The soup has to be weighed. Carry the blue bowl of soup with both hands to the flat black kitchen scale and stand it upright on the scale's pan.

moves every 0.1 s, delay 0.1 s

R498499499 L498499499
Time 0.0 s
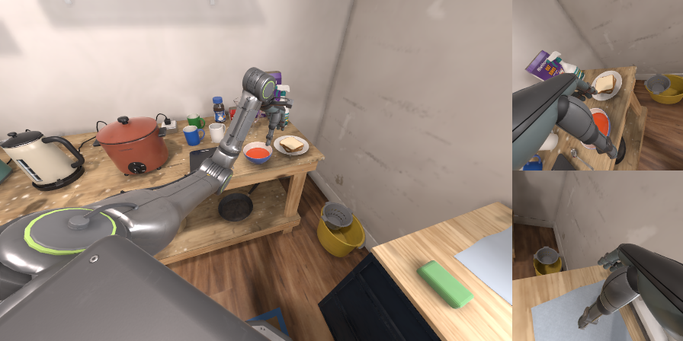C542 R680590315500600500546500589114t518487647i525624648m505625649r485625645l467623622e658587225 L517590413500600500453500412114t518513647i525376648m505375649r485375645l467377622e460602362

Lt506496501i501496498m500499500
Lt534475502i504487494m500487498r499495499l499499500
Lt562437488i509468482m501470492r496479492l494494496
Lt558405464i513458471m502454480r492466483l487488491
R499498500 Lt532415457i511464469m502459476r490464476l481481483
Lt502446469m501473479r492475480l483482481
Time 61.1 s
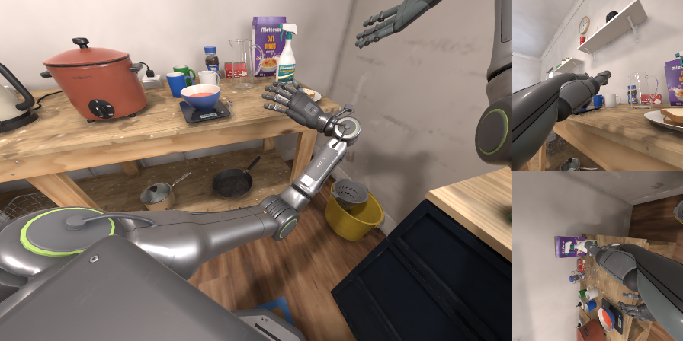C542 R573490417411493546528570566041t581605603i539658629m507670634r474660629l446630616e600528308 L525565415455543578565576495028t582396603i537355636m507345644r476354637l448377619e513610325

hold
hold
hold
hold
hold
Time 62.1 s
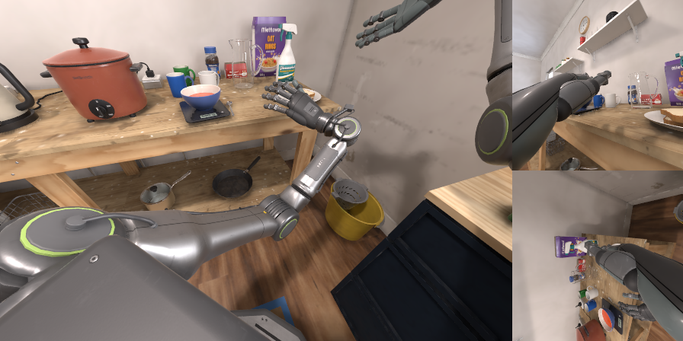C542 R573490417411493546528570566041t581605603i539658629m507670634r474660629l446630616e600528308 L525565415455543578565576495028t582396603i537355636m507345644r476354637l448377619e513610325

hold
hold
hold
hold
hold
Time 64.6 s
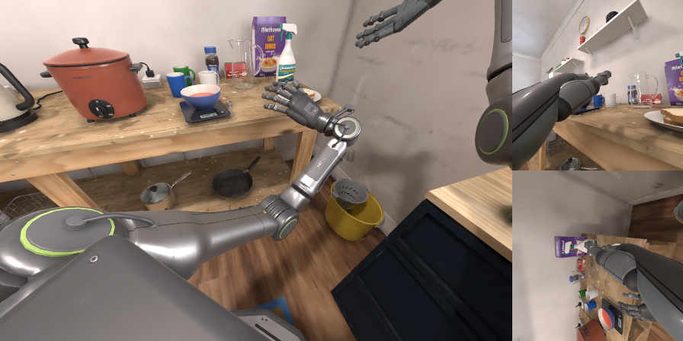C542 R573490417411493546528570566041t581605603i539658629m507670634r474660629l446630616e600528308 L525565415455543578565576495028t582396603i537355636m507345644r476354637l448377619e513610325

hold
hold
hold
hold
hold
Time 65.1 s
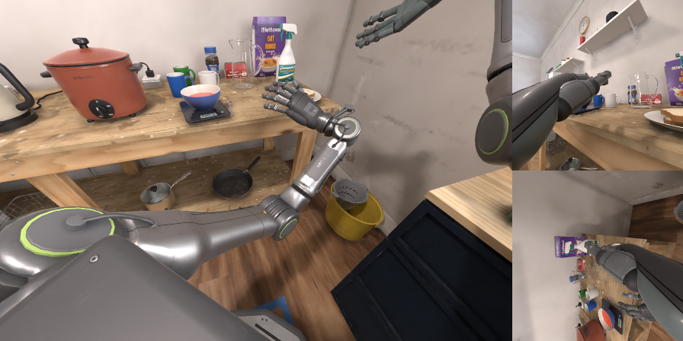C542 R573490417411493546528570566041t581605603i539658629m507670634r474660629l446630616e600528308 L525565415455543578565576495028t582396603i537355636m507345644r476354637l448377619e513610325

done
